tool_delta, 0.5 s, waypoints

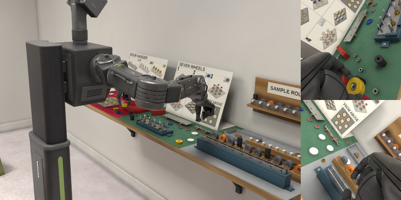R 216 486 1441, 0 100 0, 60 0 80, 12, tips 14 22 91, 14 57 92, 5 36 62, -9 34 55, -18 33 50. L -140 568 1973, 0 100 1, -100 0 -7, 17, tips 12 -18 105, 13 -58 106, 5 -38 53, -9 -36 47, -18 -35 43. Base. Camera 640, 0 27 96, 100 -1 0

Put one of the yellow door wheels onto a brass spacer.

R500500500500500500501t500500500i500499500m500500500r500500500l500500500 L626421484501501520485t502489498i501511497m500500500r500500500l500500500 B500500500
